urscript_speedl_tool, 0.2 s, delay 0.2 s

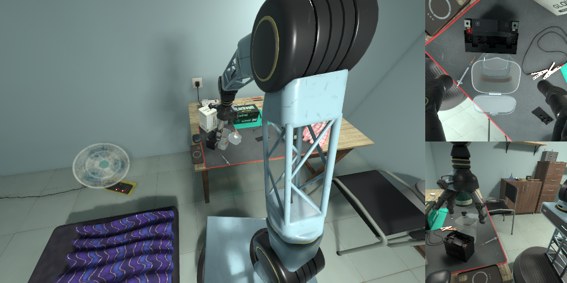R 72 586 627, 0 100 1, 45 -1 89, 134, tips 0 -80 176, 30 125 157, 0 77 178, -30 125 157. Base. Head 2 48. Camera 1496, 0 74 67, 100 0 0

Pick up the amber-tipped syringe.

speedl(in_tool([0.008, -0.051, -0.001, 0.02, 0.00, -0.75]), a=5)
rq_move(75)
set_thumb([0.000, 0.019, -0.004])
set_index([0.000, 0.000, 0.000])
set_middle([0.000, -0.036, 0.000])
set_ring([0.000, 0.000, 0.000])
set_base([0.000, 0.000, 0.00])
set_head([0.00, 0.00])
